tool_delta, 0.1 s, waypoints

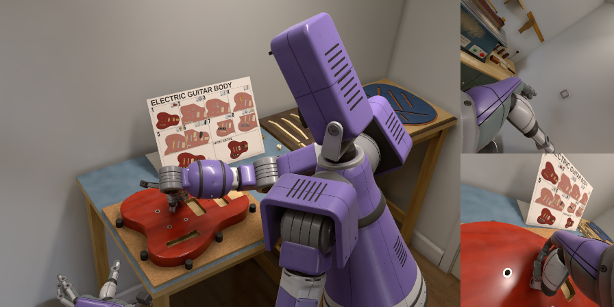R -121 1128 1277, -2 100 1, 20 0 98, 6, tips 17 32 107, 18 61 108, 6 45 63, -10 43 56. L -257 872 765, -29 -1 96, 95 -12 29, 96, tips 15 12 123, 21 -106 124, 4 -106 125, -13 -107 122. Base. Camera 1181, 3 58 81, 100 -5 0

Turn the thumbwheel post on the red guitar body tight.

R502502500501498457503t500498500i500502500m500499501r500498501 L499500500498499501500 B500500500
